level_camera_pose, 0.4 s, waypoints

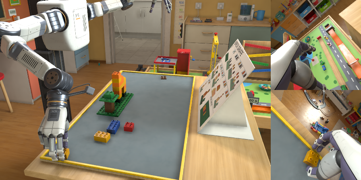R -236 485 635, 0 100 0, -2 0 -100, 44, tips 15 17 124, 23 76 125, 6 77 125, -10 40 66, -22 40 60. L 154 179 1655, 0 100 0, -97 0 25, 96, tips 15 12 123, 21 -106 124, 4 -106 125, -13 -107 122, -28 -104 102. Camera 517, -1 40 91, 100 1 0
R441621409500600500498500400044t500500500i500500500m500500500r500500500l500500500 L539545664500600500403500525096t500500500i500500500m500500500r500500500l500500500

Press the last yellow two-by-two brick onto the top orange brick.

R441621409500600500498500400035t500505500i500496500m500496500
